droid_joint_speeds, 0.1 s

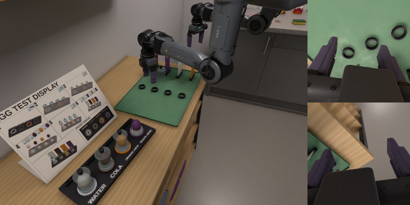R joints 17 -3 -11 80 -1 -97 12, 523 -148 152, 0 0 -100, 0 -100 0, 94. L joints -8 2 7 107 16 -100 61, 377 323 137, 0 0 -100, 99 -11 -1, 72. Torso joints 667. Base. Camera -367 797 680, 65 -43 -63, -58 -81 -4

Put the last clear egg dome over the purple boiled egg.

[0.00, 0.00, 0.00, 0.00, 0.00, 0.00, 0.00, 0.00, 0.37, 0.03, -0.54, -0.39, 0.03, 0.03, 0.35, 0.24, 0.000, 0.000, 0.000, 0.00]
